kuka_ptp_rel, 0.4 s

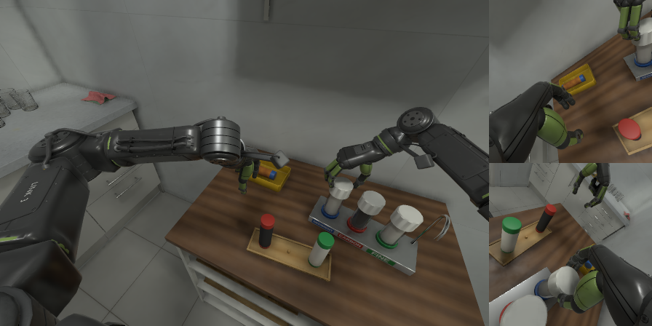R joints 80 23 -72 52 110 -85 -73, 576 -114 173, 0 1 -100, -17 99 1, 51, tips 15 14 124, 23 79 126, 6 79 125, -10 43 56, -22 41 51. L joints 82 46 -77 124 54 -90 74, 460 140 211, 0 0 -100, -100 1 0, 47, tips 15 -16 124, 24 -78 125, 6 -78 125, -10 -40 66, -21 -39 60. Torso joints 391. Base. Head 19 41. Camera 102 28 608, 71 24 -66, 32 -95 0

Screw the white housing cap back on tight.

R: PTP_REL {A1 -0.87, A2 5.66, A3 -1.80, A4 10.89, A5 -2.57, A6 10.26, A7 16.71}
R: GRIP(36.1)
L: PTP_REL {A1 -0.30, A2 0.01, A3 -0.22, A4 -0.04, A5 -0.39, A6 0.25, A7 0.06}
L: GRIP(47.8)
SET_torso({t1 2.5})
